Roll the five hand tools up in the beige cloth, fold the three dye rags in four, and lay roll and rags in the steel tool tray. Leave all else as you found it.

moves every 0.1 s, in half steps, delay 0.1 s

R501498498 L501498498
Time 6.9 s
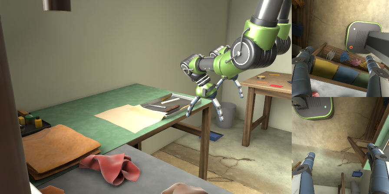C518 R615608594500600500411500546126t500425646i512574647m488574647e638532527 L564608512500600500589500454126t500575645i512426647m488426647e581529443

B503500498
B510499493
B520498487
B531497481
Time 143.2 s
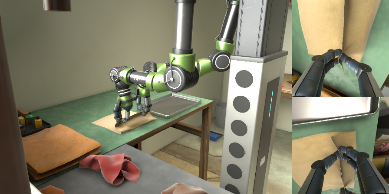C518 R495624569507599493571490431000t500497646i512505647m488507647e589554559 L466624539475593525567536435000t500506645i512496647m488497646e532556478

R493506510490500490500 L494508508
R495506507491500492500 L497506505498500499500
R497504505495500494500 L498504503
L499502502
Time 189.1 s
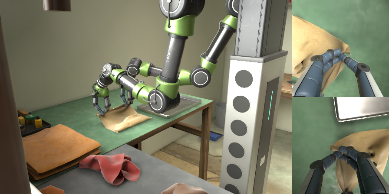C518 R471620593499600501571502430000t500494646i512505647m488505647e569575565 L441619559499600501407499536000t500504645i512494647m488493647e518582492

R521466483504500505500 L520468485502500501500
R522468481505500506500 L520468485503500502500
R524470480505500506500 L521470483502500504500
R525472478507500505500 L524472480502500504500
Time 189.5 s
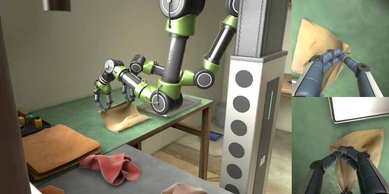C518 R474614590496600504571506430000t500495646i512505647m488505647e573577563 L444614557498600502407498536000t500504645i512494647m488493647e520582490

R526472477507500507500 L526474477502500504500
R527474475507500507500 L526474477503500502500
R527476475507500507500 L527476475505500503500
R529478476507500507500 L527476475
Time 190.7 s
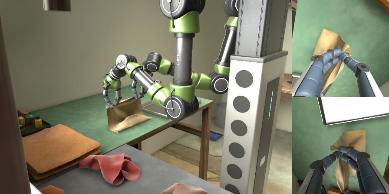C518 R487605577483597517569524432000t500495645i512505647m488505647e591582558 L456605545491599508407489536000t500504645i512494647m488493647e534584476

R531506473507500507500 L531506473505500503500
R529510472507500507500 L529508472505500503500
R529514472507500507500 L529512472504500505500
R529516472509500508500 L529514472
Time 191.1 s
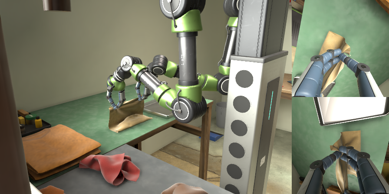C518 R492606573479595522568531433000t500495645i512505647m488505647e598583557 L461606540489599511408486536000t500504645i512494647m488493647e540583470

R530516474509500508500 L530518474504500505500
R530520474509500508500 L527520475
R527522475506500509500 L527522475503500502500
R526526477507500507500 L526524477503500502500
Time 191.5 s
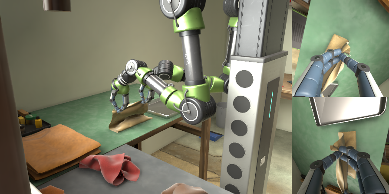C518 R496608569474593527566537435000t500495645i512505647m488505647e605584558 L466608536486598513408483535000t500504645i512494647m488493647e547581463

R525526478507500507500 L525526478
R525528478507500507500 L525528478502500504500
R525528478507500507500 L525528478
R525530478507498507500 L522528479502500504500
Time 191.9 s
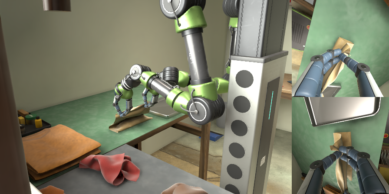C518 R500613565470590530565543437000t500495645i512505647m488505647e610584559 L469613532485598514408481535000t500504645i512494647m488493647e552579457

R524530480507500507500 L522528479503500502500
R521530480507500507500 L521530480
R521530480505500506500 L521530480
R520530482505500506500 L520530482502500501500
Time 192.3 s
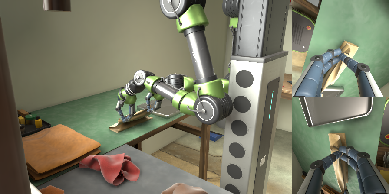C518 R504618561466588534563548439000t500495645i512505647m488505647e614583561 L473617529484597516409479535000t500504645i512494647m488493647e557576452

R519528484505500506500 L519528484
R516524487504500505500 L516524487501500503500
R512518489 L511516491
hold
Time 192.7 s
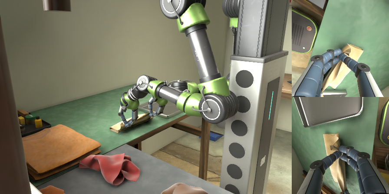C518 R506622559463585537561552440000t500495645i512505647m488505647e617583562 L476622526483597516409479535000t500504645i512494647m488493647e560574448

hold
hold
R500500500502500501500 L501500498
hold
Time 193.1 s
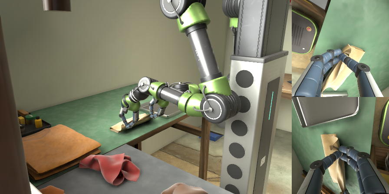C518 R507624558463585537561552440000t500495645i512505647m488505647e617583563 L476623525483597516409478535000t500504645i512494647m488493647e561573447

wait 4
L500500500
hold
hold
R503498499
R504498498 L503500499
R508498496 L505498496
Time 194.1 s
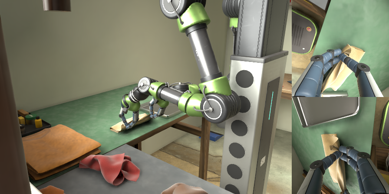C518 R507624558462585537561553441000t500495645i512505647m488505647e617583563 L476624525483597516409478535000t500504645i512494647m488493647e561573447

R510498492 L509496494
R511496491 L510496492503500499500
R512496489 L513496492
R512496489 L514496490
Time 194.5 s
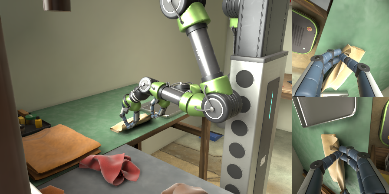C518 R508623557462585537561553441000t500495645i512505647m488505647e617583563 L477623524483597517409478534000t500504645i512494647m488493647e561572446

R512496489 L513494492
R512496489 L513496492
R511496491497500501500 L510496492
R508496491 L509498494
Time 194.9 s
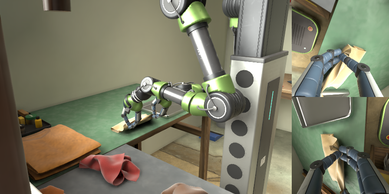C518 R510623555462585537561553441000t500495645i512505647m488505647e618583564 L479623523483597517409478534000t500504645i512494647m488493647e563571444

R506496495 L506496495
L504498498
hold
hold
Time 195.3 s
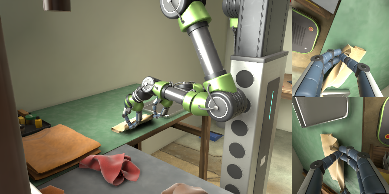C518 R511622554462585536561553440000t500495645i512505647m488505647e619583564 L480622522483597517409478534000t500504645i512494647m488493647e564570443

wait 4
R502500497 L503498499
R503500495 L505498496
R507500493502498501500 L507498493498500499500
R508500491 L510498492497500498500
R511500491 L511500491495498497500
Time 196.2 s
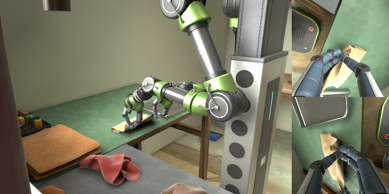C518 R512622553462585537561553440000t500495645i512505647m488505647e619583565 L481622522483597517409478534000t500504645i512494647m488493647e564570442

R510500490501500498500 L511500491
R508500491 L511500491497500498500
R507500493
L505498496
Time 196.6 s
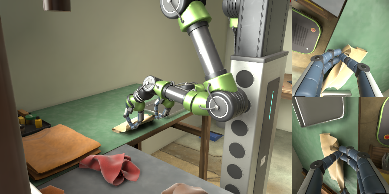C518 R513622552462585537561553441000t500495645i512505647m488505647e619583565 L482622520484598515408480534000t500504645i512494647m488493647e564569441

hold
hold
hold
hold
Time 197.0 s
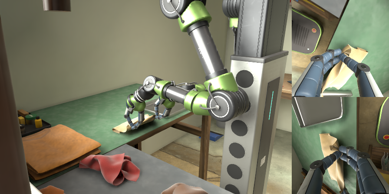C518 R514622551462585537561553441000t500495645i512505647m488505647e619583565 L483622520485598515408480535000t500504645i512494647m488493647e564569441

R503500499t500517491m500486493 L501500498t500483491i500514493m500515493
R504500498t500508495i500495496m500495496 L504500498498500499500t500493495i500505496m500506496
R505498496t500489499i500512499m500512499 L505500496t500512499i500489499m500490499
R505498496t500477500i500518500m500521500 L505500496t500526500i500481499m500479499
R505498496498500499500t500473501i500522501m500522501 L505500496499500497500t500526501i500478500m500478500
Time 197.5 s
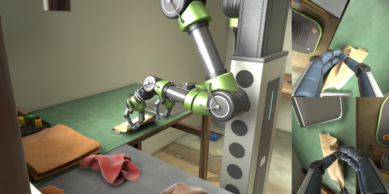C518 R514622551462585537561553441000t500494644i512507646m488507646e619583565 L483622520485598514408481535000t500505644i512492646m488492646e564569441

R505500496t500482501i500517501m500517501 L505498496t500518501i500483501
R506500495t500493500m500508500 L505498496t500507500m500493500
R506500495498500499500i500504500 L505498496498500499500i500496500
L505500496i500499500
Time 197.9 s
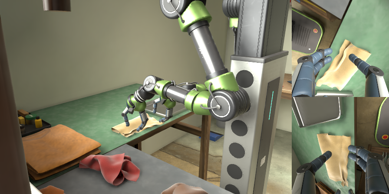C518 R515622550463585537561552441042t500469645i512529647m488529647e619583566 L484622519486598514408482535042t500531645i512471647m488471646e565569440

R505500496 L505500496
R505500496498500499500 L505500496498500499500
R505500496 L505500496
R505498496 L505500496
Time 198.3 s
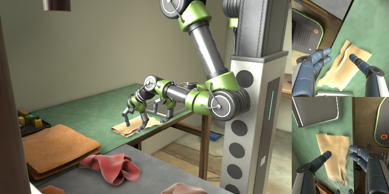C518 R515622550463586536562552441043t500469645i512530647m488530647e619583566 L485622518487598513408483535044t500531645i512470647m488470646e565568440

R505498496498502499500 L505500496498500499500
R505498496 L505500496
R505500496 L505500496
hold
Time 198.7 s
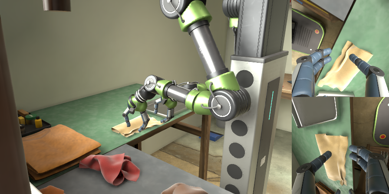C518 R516622549464586535562551440043t500469645i512530647m488530647e619583566 L485622518487598512408484535044t500531645i512470647m488470646e565568439

hold
L501498498
hold
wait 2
R497498501498500499500t500492500i500508500m500508500 L494496501498498499500
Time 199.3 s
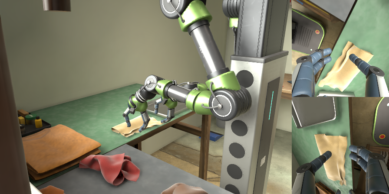C518 R517622549464586535562550439043t500469645i512530647m488530647e619583566 L486622517487598512408484535044t500531645i512470647m488470646e566568439

R492496502495500497500t500483500i500517500m500517500 L489492502498496496500
R481492504493498493500t500480500i500520500m500520500 L477484501498494496500
R472490505490498490500 L469476503496492495500
R465486508488500489500 L459468503495490494500
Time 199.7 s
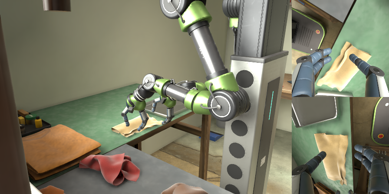C518 R515622549466588533563547438077t500452646i512546647m488546647e618583565 L484621517489599511407486533044t500531645i512470647m488470646e565569442

R461486507487500487500 L453466504496488492500
R460484509487500487500 L452464503496488492500
R460484509486500485500 L452466503496486492500
R461486507486500485500 L452466503493486493500
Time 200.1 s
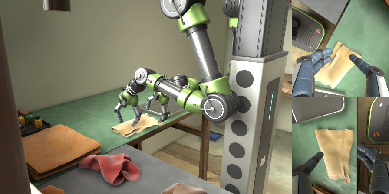C518 R509620550473593526566538435085t500448645i512551647m488551647e614583561 L476615518492599508404490527044t500531645i512470647m488470646e562574451

R461488507486500485500 L452466503493486493500
R462490506487500487500 L450470499495488494500
R463494504488500489500 L449474496496488495500
R466498503490500490500 L447478493498488496500
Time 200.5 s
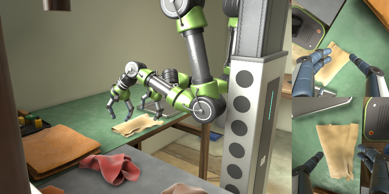C518 R502618551481596519569527433085t500448645i512551647m488551647e606584558 L468610518496600504402495520044t500531645i512470647m488470646e554579461

R466502503490500490500 L446482490497486498500
R467504502490500490500 L447484488497486498500
R467506502491500492500 L446488487497486498500
R467508499491500492500 L446486487498488499500
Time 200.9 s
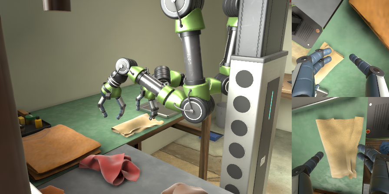C518 R496618551486598513570519431085t500448645i512551647m488551647e599583556 L459607516498600502401498512044t500531645i512470647m488470646e547582469

R467508499491500492500 L446488487498488499500
R468508500490500490500 L447486485498486499500
R467506502491500492500 L445486484498486499500
R467506502491500492500 L445486484498486499500
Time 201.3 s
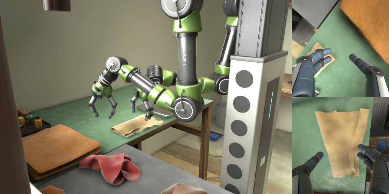C518 R491620551492599508571511431085t500448645i512551647m488551647e591582554 L450606514499600502400499505044t500531645i512470647m488470646e539583475

R468506500491500492500 L446488487498486499500
R468506500491500492500 L447488488498488499500
R471506500491500492500 L452488489498488499500
R477504501493500493500 L461490490498490499500
